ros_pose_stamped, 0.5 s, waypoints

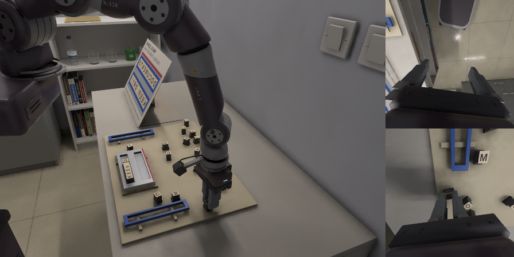R -55 -595 855, 0 1 -100, 91 42 0, 17. L 349 -16 1031, 0 0 -100, 0 100 0, 94. Base. Camera -559 -495 1381, 86 -8 -51, -9 -100 2
right_pose: {position: {x: -0.0553, y: -0.5953, z: 0.8553}, orientation: {x: -0.539, y: -0.843, z: -0.002, w: 0.002}}
right_gripper: {position: 0.0171}
left_pose: {position: {x: 0.3494, y: -0.0164, z: 1.0314}, orientation: {x: 0.000, y: -1.000, z: -0.001, w: 0.000}}
left_gripper: {position: 0.0940}
base: {forward: 0.0000, left: 0.0000, turn_left: 0.000}

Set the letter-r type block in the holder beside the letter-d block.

right_pose: {position: {x: -0.0545, y: -0.5944, z: 0.8777}, orientation: {x: -0.539, y: -0.843, z: -0.002, w: 0.001}}
right_gripper: {position: 0.0121}
left_pose: {position: {x: 0.3493, y: -0.0165, z: 1.0314}, orientation: {x: 0.000, y: -1.000, z: -0.001, w: 0.001}}
